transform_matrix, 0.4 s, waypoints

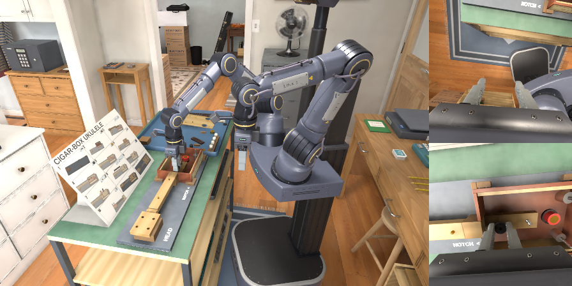R 515 52 922, 0 0 -100, -33 -94 0, 21. L 301 330 1116, 0 0 -100, -30 -96 0, 58. Base. Camera 480 1031 1606, -11 -85 -51, -99 14 -2
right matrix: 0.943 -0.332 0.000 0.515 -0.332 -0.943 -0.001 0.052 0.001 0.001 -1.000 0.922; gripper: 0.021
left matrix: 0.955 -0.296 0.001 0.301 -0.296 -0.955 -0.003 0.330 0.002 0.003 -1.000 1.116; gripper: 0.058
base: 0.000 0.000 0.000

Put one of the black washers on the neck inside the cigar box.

right matrix: 0.944 -0.331 0.000 0.515 -0.331 -0.944 -0.004 0.052 0.001 0.004 -1.000 0.913; gripper: 0.000
left matrix: 0.955 -0.296 0.001 0.301 -0.296 -0.955 -0.003 0.330 0.002 0.003 -1.000 1.115
base: 0.000 0.000 -0.001
